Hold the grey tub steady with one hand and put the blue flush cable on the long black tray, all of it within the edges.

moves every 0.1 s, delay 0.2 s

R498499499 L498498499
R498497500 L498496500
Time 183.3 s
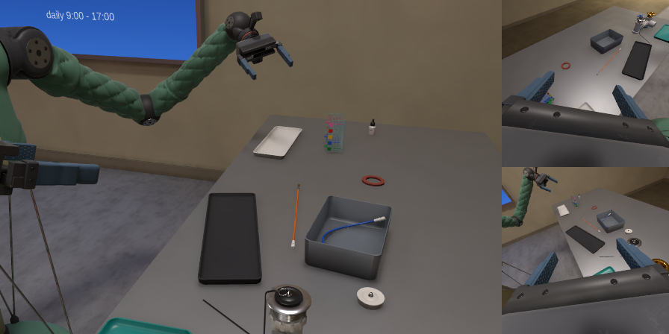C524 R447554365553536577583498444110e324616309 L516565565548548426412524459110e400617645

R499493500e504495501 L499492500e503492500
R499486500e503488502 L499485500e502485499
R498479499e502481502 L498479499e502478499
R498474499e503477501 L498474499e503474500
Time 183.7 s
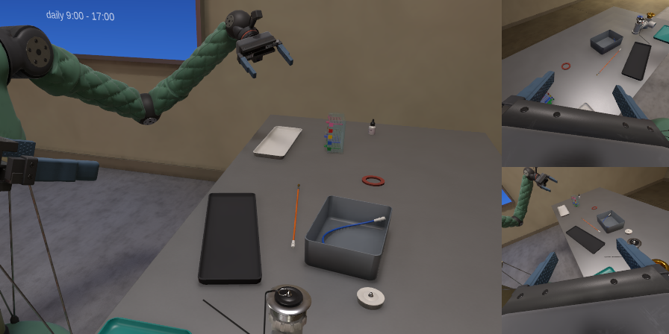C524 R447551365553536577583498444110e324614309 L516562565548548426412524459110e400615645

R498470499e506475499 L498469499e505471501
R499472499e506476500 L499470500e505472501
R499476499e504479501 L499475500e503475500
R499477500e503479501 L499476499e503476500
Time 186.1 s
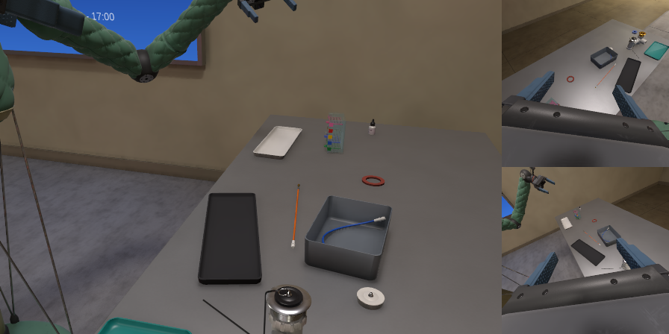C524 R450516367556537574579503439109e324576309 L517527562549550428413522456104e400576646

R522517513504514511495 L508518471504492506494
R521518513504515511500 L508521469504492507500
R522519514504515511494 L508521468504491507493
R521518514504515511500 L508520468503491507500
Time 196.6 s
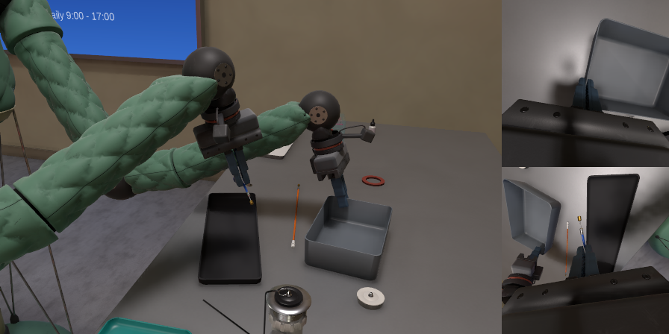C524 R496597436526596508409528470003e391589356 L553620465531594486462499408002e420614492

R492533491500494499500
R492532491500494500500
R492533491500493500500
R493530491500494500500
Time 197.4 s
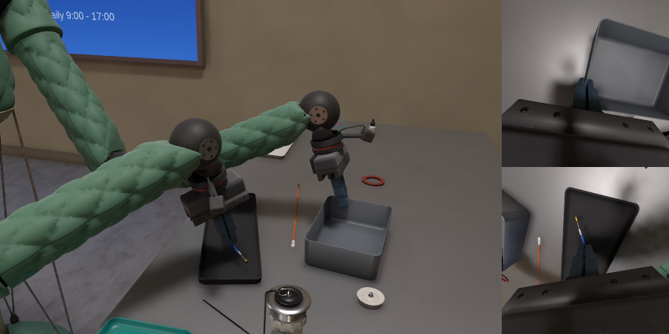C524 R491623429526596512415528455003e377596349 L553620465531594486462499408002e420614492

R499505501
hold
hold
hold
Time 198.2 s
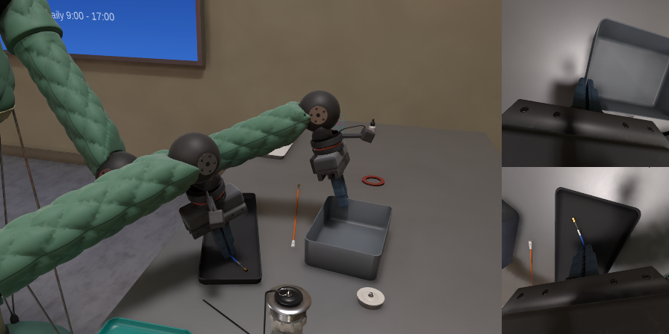C524 R491627428525596512416528454003e376597349 L553620465531594486462499408002e420614492

hold
hold
hold
R499498501500500500513 L499499501502500499522
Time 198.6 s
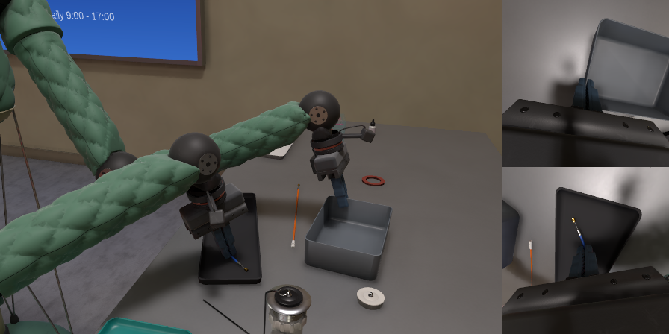C524 R491627428525596512416528454003e376597349 L553620465531594486462499408002e420614492

hold
hold
R500499501 L500499501
R500498501 L500497501
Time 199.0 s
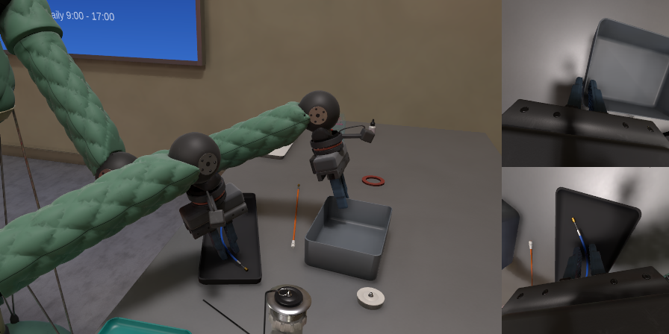C524 R491627428525596512416528454016e376597349 L553620465531594487462500408024e419614492

R498492501 L499492502
R497485501500500500506 L497485502500500500505
R495476500 L495476503
R493469500500500500523 L492468503500500500518
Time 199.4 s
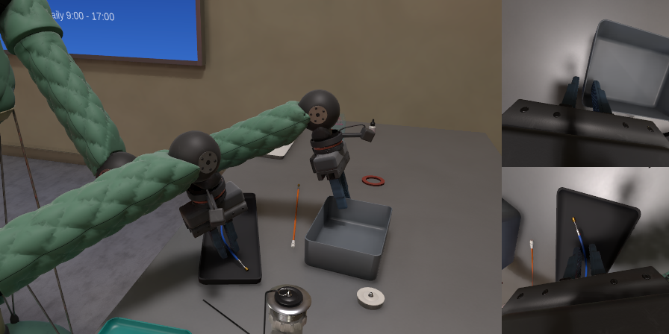C524 R491625428525596512416528454019e376596349 L553618466532594488462501408029e420614492

R489463499 L489462505e509493498
R486457499500500500520 L485458506500500500516e509493499
R484456500 L483458507e508493498
R483459501500500500508 L483459506499500500506e508492496
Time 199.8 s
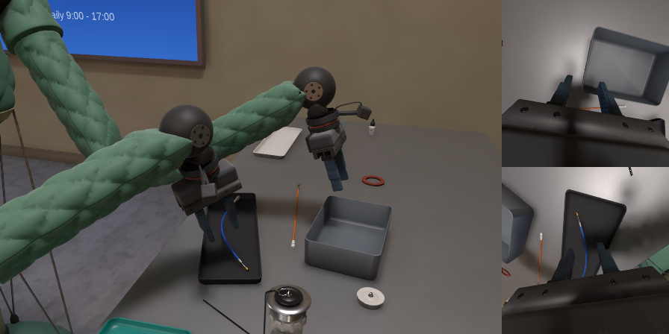C524 R487611427526596512416528454062e378592346 L549603467532594488462501407064e421612491

R486468500 L486468505
R491478500 L491478504
R495488501 L495488502
hold
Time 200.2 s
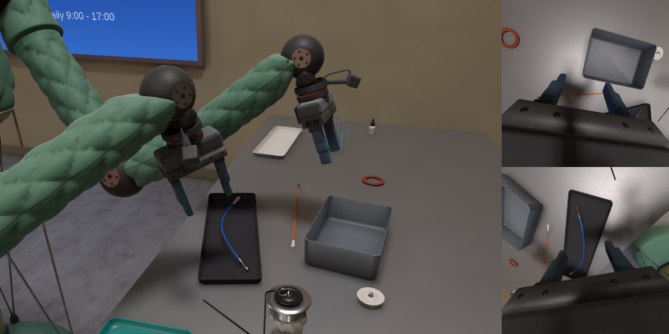C524 R481597427526596512416529454070e379588343 L543590469532594487462500407070e423610489

hold
hold
hold
hold
L499499502
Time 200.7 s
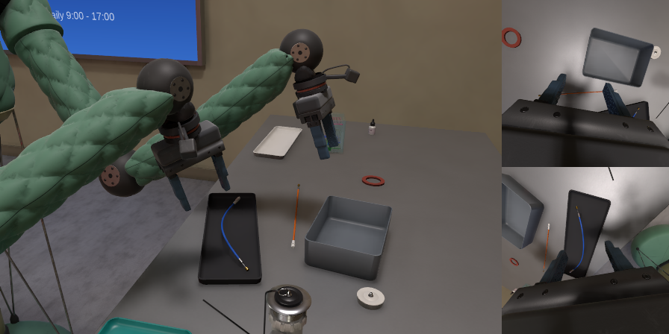C524 R481596427526596512416528454070e379588343 L543589469532594487462500407070e423610489

L499499503
hold
R499499502
hold
hold
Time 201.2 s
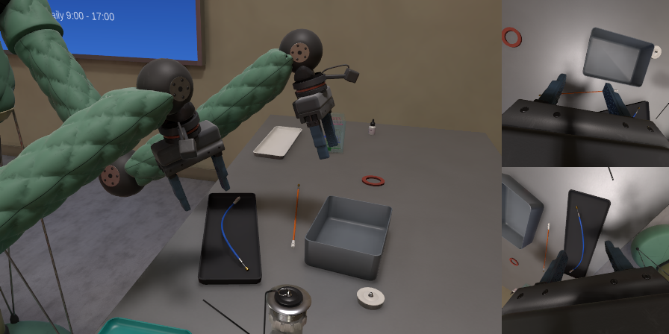C524 R481597427526596512416528454070e379588343 L543589469532594487462500407070e423610489

hold
hold
hold
hold
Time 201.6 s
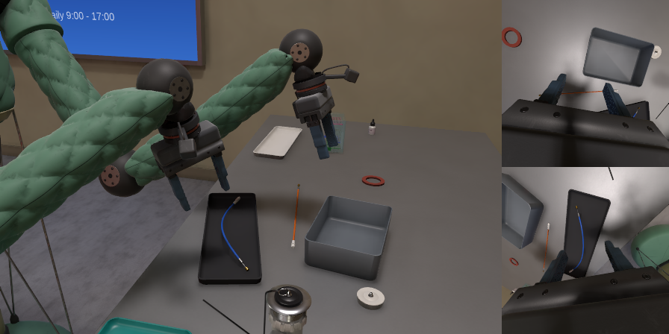C524 R481597427526596512416528454070e379588343 L543589469532594487462500407070e423610489

hold
hold
hold
hold
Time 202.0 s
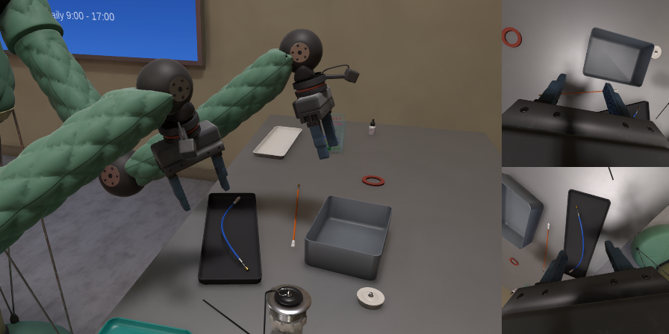C524 R481597427526596512416528454070e379588343 L543589469532594487462500407070e423610489

done
